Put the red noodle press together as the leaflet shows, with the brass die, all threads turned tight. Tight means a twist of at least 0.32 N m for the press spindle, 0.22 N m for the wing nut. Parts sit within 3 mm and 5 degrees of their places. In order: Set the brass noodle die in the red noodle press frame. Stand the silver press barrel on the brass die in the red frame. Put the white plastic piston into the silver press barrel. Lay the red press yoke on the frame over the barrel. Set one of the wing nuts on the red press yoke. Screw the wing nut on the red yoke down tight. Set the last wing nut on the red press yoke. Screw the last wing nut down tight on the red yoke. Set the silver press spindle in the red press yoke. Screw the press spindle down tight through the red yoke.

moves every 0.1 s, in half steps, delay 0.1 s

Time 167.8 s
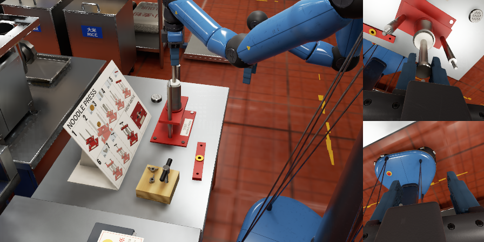C539 R570693551500600500540500592074e641652520 L496671538500600500489500599025e546624477

L502550500
L500556500
L500550498
L500540498
L502534499
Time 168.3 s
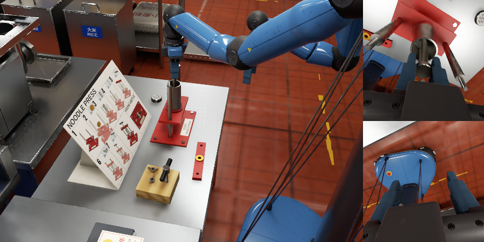C539 R570693551500600500540500592074e641652520 L496685538500600500489500599025e547625476

L502526500
L500512500
hold
hold
L500498500500500500521
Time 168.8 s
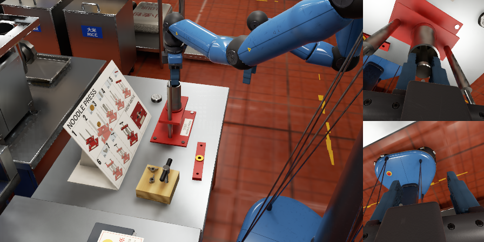C539 R570693551500600500540500592074e641652520 L496690538500600500489500599025e547624476

hold
hold
L502496499
L502498499
hold
L500500500
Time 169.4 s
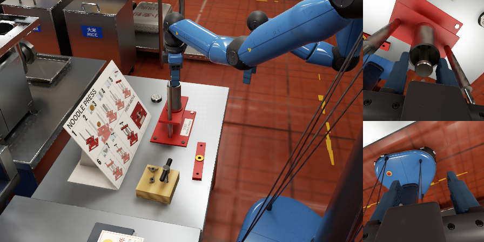C539 R570693551500600500540500592074e641652520 L496689538500600500489500599046e547625476

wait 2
L526482502500492500500
L556470499502480499500
L577490478502466499500
L586520453500454498508
L569552428498446500500
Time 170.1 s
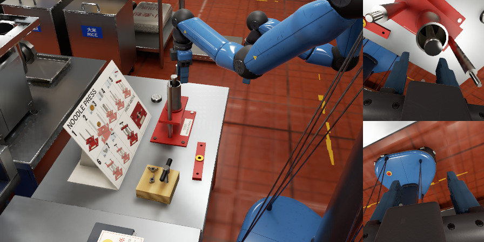C539 R570693551500600500540500592074e641652520 L509687535500600502470498595046e558636468

L547574415498440500500
L528586408499438498500
L516590409499438498500
L510592410498438500500
L509592412498440501500
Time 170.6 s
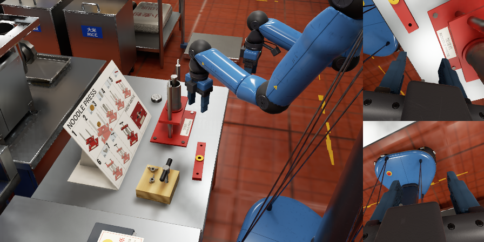C539 R570693551500600500540500592074e641652520 L518706514500600501427500568054e568646451

L509590414500440502500
L509584420500444500500
L506566434500454500500
L504548451500468502500
L502524476500484502500
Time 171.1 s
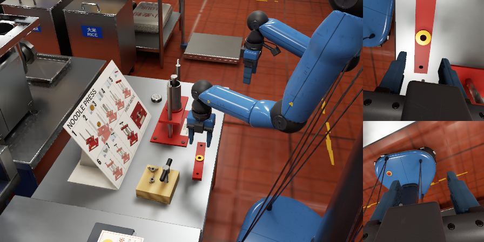C539 R570693551500600500540500592074e641652520 L520729491500600500402500520054e576651437

L501506494
hold
L500500500500500500500
L500504500
L499528496
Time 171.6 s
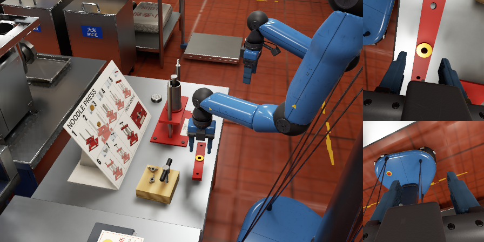C539 R570693551500600500540500592074e641652520 L521733488500600500401500513054e577651436

L498552493
L499556496
L500546500
L500524500
L500506500
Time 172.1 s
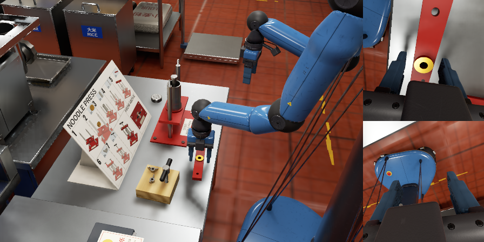C539 R570693551500600500540500592074e641652520 L520744487500600500401500513054e573650439

hold
L502500499500500500460
L500498498500500500460
L500498500500500500460
L500500500500500500460
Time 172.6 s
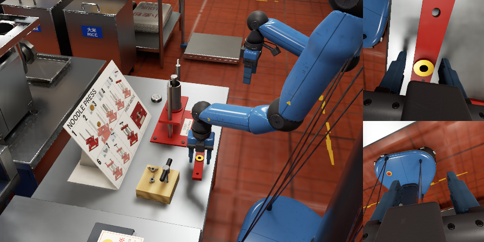C539 R570693551500600500540500592074e641652520 L520745487500600500401500513048e573650439

L500500500500500500466
hold
hold
hold
L498468508
L498434518500502500500
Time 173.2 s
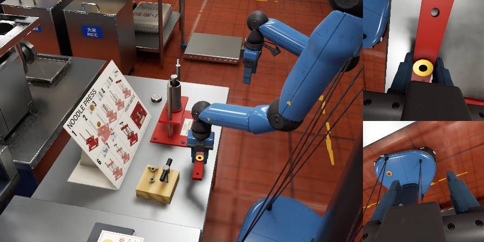C539 R570693551500600500540500592074e641652520 L521745487500600500401500513034e573650439

L490408541
L489394561500502500500
L486390575500504500500
L485396579
L483400580500502500500
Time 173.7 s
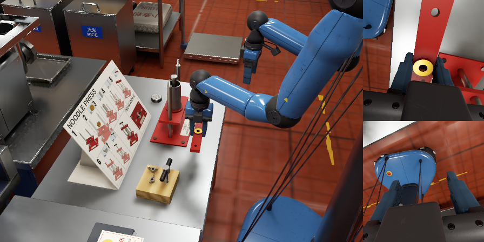C539 R570693551500600500540500592074e641652520 L518719501500600500401500516034e573649442

L483400580500502500500
L485400581502504500500
L485400581
L483402580500502500500
L481404580500504500500
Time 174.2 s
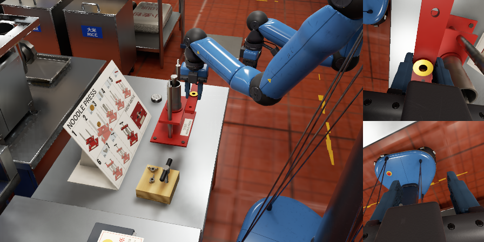C539 R570693551501600500540500592074e641652520 L513690526500600500402500518034e561640462

L475410576
L472418571
L472436557
L476454539502502500500
L487474519
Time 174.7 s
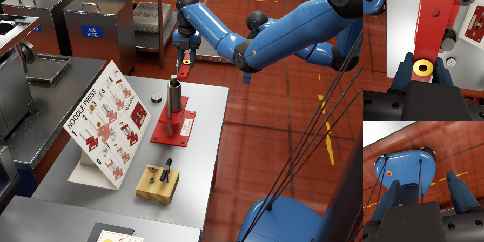C539 R570693551501600500540500592074e641652520 L506672543500600500402500520034e551625478

hold
hold
L502494499
hold
hold
L482496489
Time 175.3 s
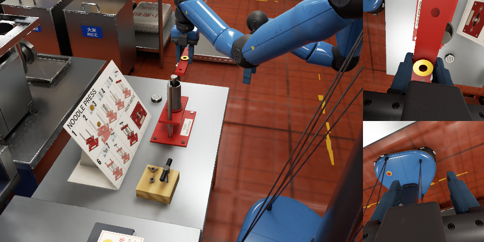C539 R570693551501600500540500592074e641652520 L506671544500600500402500520034e551625479

L464498479
L459502474500498500500
L462506476
L475510486
L489512493
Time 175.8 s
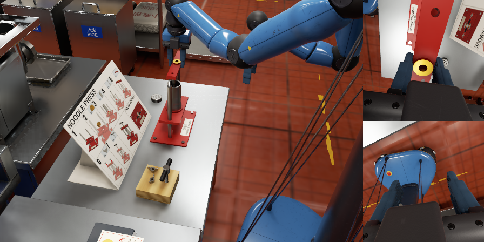C539 R570693551501600500540500592074e641652520 L497673539500600500402500520034e547624477

L499514498
L502512500
hold
hold
hold
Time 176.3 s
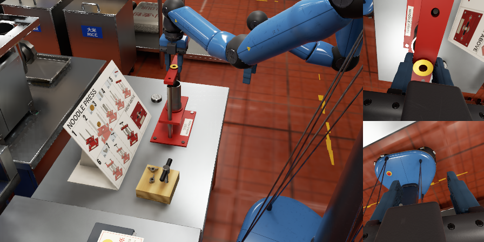C539 R570693551500600500540500592074e641652520 L496677538500600500402500520034e546624476

hold
L500506498
L500516498
L502518499
L502516500
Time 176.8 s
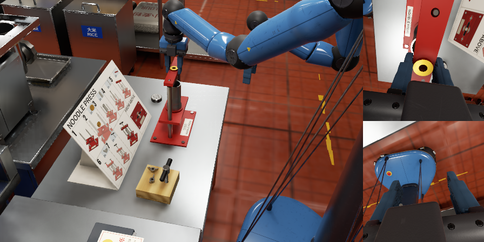C539 R570693551500600500540500592074e641652520 L496679538500600500402500520034e546624476

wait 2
L500500498
hold
L500504498500500500520
L500502498
L500500500
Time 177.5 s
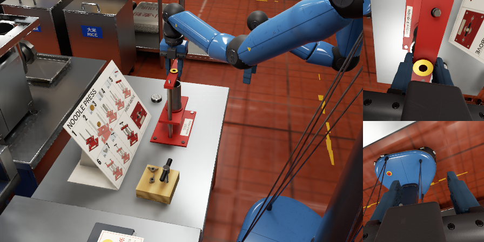C539 R570693551500600500540500592074e641652520 L496681538500600500402500520034e546624476

hold
L500498500
hold
hold
hold
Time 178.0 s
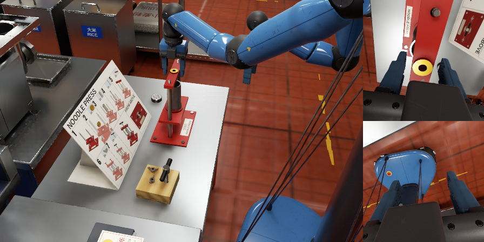C539 R570693551500600500540500592074e641652520 L496681538500600500402500520054e546624476

hold
L495478476500502500500
L490458448500504500500
L485460416500504500500
L479474390500506500476
L476498379499506498500
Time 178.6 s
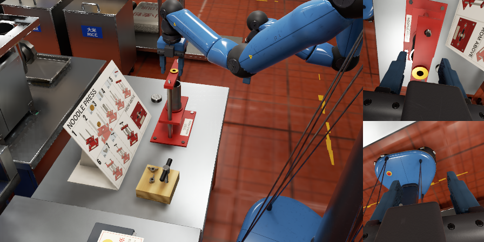C539 R570693551500600500540500592074e641652520 L493674525499600500403499522054e548632466

L474524376499506498500
L477548381498506500500
L480566388498506500500
L480576394500506500500
L482578397500508502500
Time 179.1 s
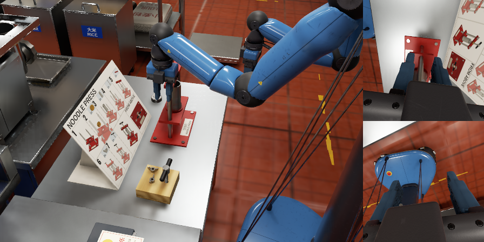C539 R570693551500600500540500592074e641652520 L486685492500600500404500528030e552642447

L483580399498508501500
L483580401498506500500
L482578403500506500500
L485574410500506502500
L487560427500504502500
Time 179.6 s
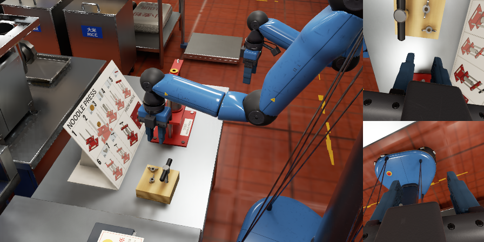C539 R570693551500600500540500592074e641652520 L481707465501600500406500535030e556646436

L492542447500504502500
L496520474
L498506493
hold
L500498500
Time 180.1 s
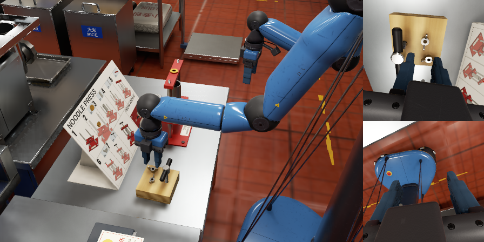C539 R570693551500600500540500592074e641652520 L479716455500600500407500537030e556646434

L500504500
L499530496
L496556493500498498500
L496568493
L497566495500498500500
